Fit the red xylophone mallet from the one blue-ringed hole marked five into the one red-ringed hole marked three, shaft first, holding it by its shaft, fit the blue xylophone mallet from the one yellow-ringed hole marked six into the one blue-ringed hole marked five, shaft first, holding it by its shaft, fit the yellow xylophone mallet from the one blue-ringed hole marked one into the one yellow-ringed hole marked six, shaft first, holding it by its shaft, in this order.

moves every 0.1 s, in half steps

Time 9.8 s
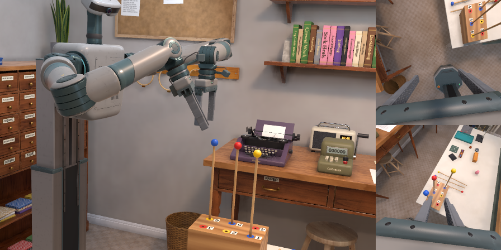C511 R520568594549587497493500400039e425540547 L520580682500600500459500409128e537507765

R622518538
R599530527
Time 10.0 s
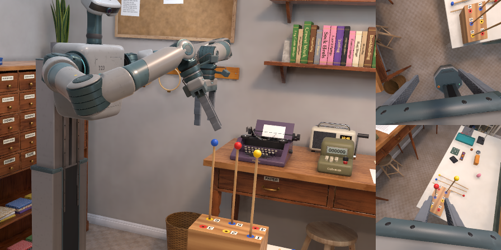C511 R530569597549587496493500400039e434540551 L520580682500600500459500409128e537507765

R573534517
R543526507
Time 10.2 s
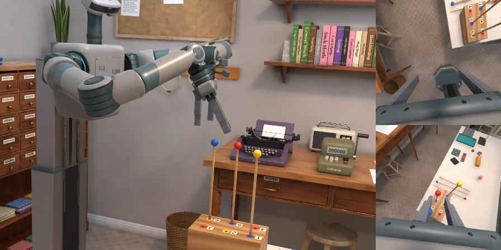C511 R537571599549587496493500400039e439542555 L520580682500600500459500409128e537507765

R520516503
R506506501499500498500
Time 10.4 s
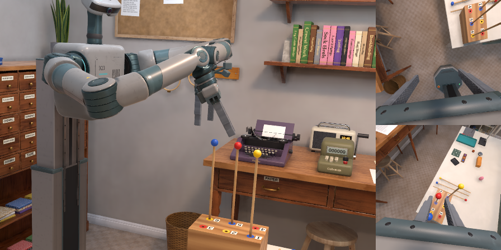C511 R540573599549587496493500400039e441543556 L520580682500600500459500409128e537507765

R500500503
R498498501
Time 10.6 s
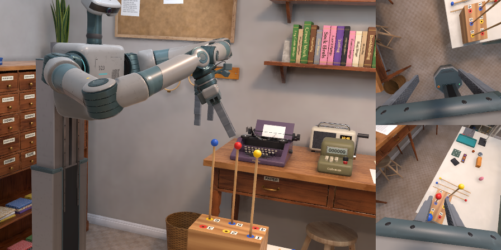C511 R540574599550587496493500400039e441543556 L520580682500600500459500409128e537507766

hold
hold
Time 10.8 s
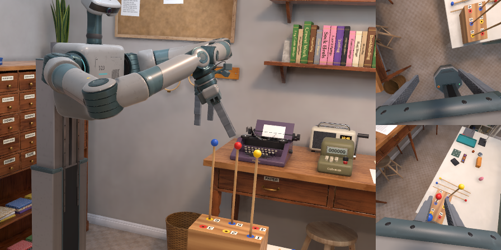C511 R540574599550587496493499400039e441543556 L520580682500600500459500409128e537507766

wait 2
R496498498
hold
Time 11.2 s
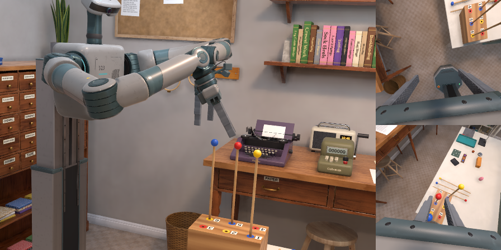C511 R540574599550587496493499400039e441543556 L520580682500600500459500409128e537507766

R497498500
hold
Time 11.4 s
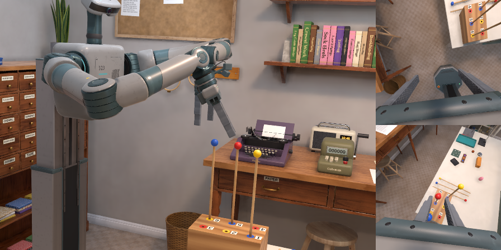C511 R540574598550587496493499400039e440543555 L520580682500600500459500409128e537507765

hold
R504522502
R512548503
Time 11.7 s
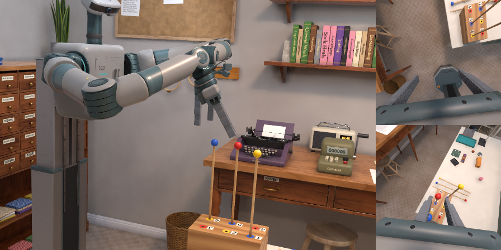C511 R540574599550587496493499400039e440543556 L520580682500600500459500409128e537507765

R520580503
R526596501
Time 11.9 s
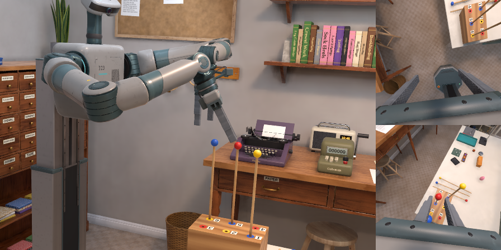C511 R542579599550587496493499400039e441546556 L520580682500600500459500409128e537507765

R524604499
R524598499
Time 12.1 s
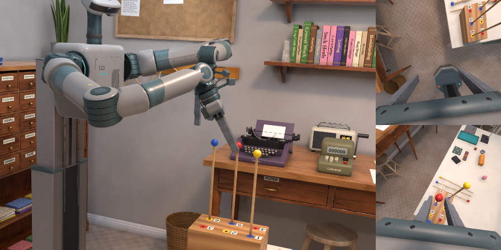C511 R544588598549587496493499400039e441550557 L520580682500600500459500409128e537507765

R518582501
R513564500
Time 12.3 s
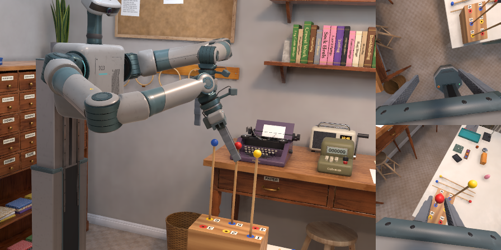C511 R546595598549587496493499400039e441554558 L520580682500600500459500409128e537507765

R507538502
hold
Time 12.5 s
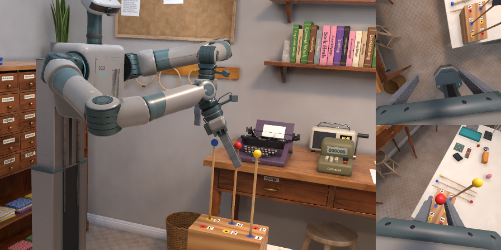C511 R547599598550587496493499400039e441556559 L520580682500600500459500409128e537507765

hold
hold
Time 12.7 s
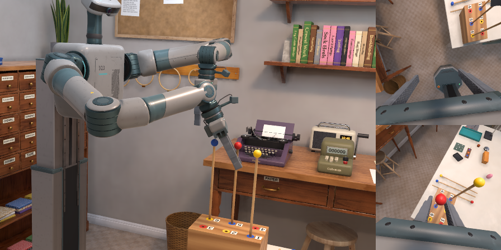C511 R547600598550587496493499400039e441556559 L520580682500600500459500409128e537507765

hold
R498498501500500500461
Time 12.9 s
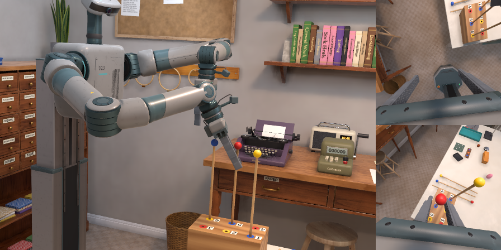C511 R547600598550587496493499400039e441556559 L520580682500600500459500409128e537507765

hold
hold
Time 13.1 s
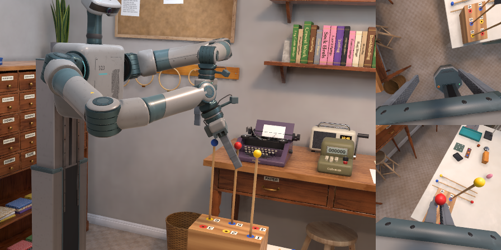C511 R547600598550587496493499400007e441556559 L520580682500600500459500409128e537507765

hold
R497496500
R497482500
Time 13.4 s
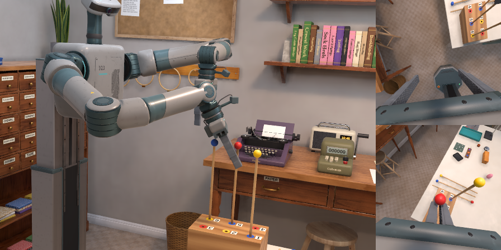C511 R547600598550587496493500400007e441556559 L520580682500600500459500409128e537507766

R498466501
R498438501
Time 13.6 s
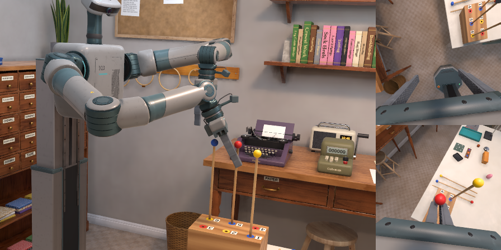C511 R547599598550587496493500400007e441555558 L520580682500600500459500409128e537507766

R498414501
R497398502
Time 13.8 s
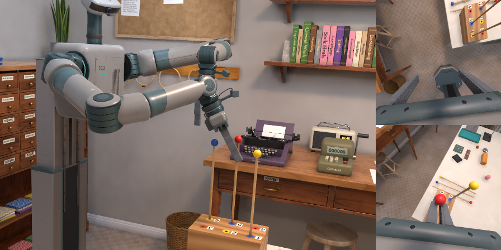C511 R547593598550587496493500400007e442552558 L520580682500600500459500409128e537507765

R497392502
R497396502e518454504
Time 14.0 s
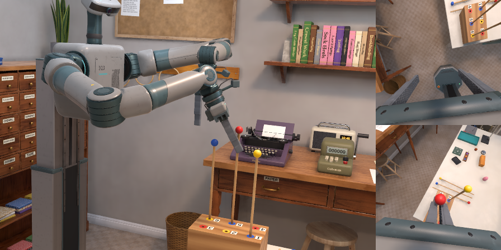C511 R547587598550587496493500400007e443548558 L520580682500600500459500409128e537507765

R496404501
R482422496
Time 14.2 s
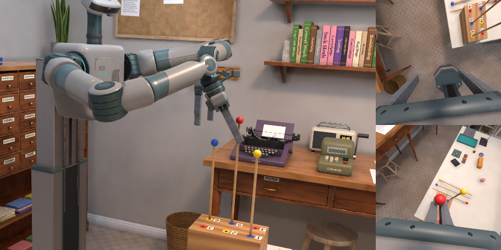C511 R547577598550587496493500400007e444544558 L520580682500600500459500409128e537507765

R464442490
R444462483
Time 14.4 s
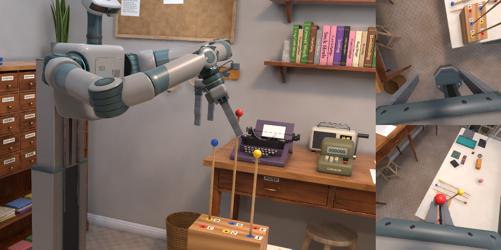C511 R545572598550587496493499400007e444542558 L520580682500600500459500409128e537507765

R426476476
R415488472
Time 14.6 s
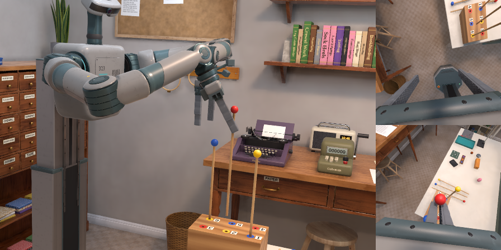C511 R540570596550586496493499400007e440541555 L520580682500600500459500409128e536507766

R411498470
R415506472
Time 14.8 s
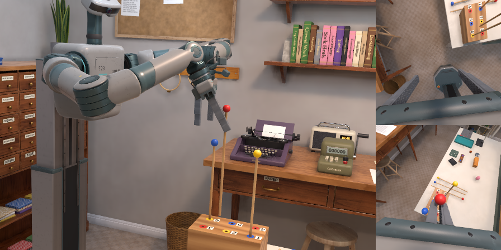C511 R534569594550586496493499400007e434541552 L520580682500600500459500409128e537507766

R423514476
R440520481
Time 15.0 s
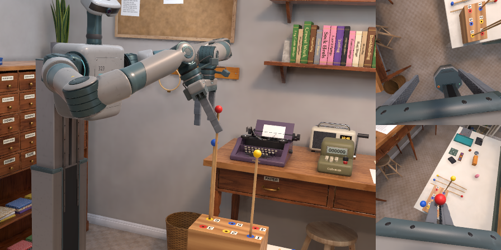C511 R527570591550586496493499400007e428542549 L520580682500600500459500409128e536507766

R456524486
R474518492
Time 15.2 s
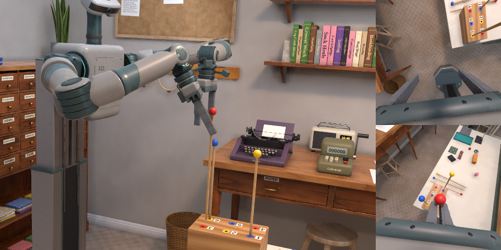C511 R523572590550586496493499400007e424543547 L520580682500600500459500409128e537507766

hold
hold
